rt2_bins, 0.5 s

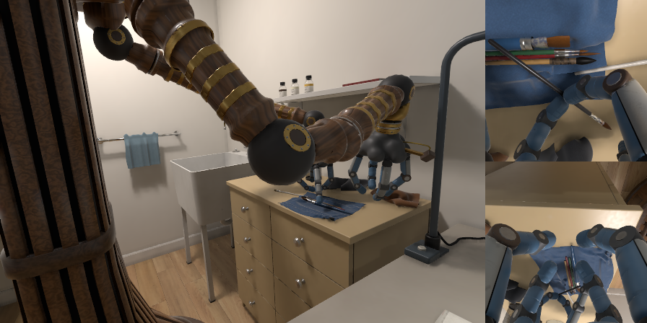R 675 -365 254, 9 21 -97, -70 71 9, 44, tips 0 -32 179, 32 0 179, 0 31 179, -32 0 179. L 714 -93 176, 1 0 -100, -76 65 -1, 0, tips 0 9 163, 136 0 166, 0 -9 163, -136 0 165. Base. Camera 0 -781 494, 48 86 -18, 86 -50 -7

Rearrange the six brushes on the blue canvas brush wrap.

0 128 128 128 128 128 128 197 128 128 128 128 128 128 128 128 128 128 128 128 128 128 130 128 128 128 255 128 128 128 127 128 129 128 129 128 137 128 133 128 128 128
